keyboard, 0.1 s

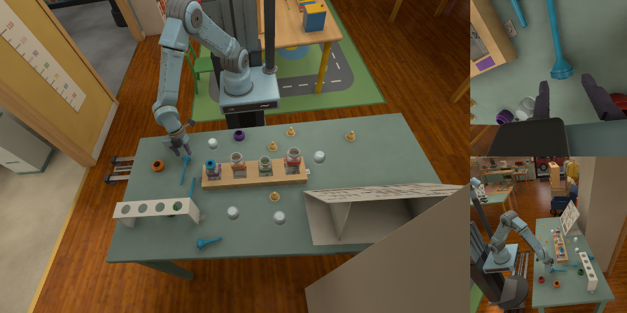R -300 751 548, 18 94 -28, -97 22 14, 47. Base. Camera 806, -11 82 56, 99 13 0

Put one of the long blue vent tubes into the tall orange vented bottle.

> d1 f8 s2
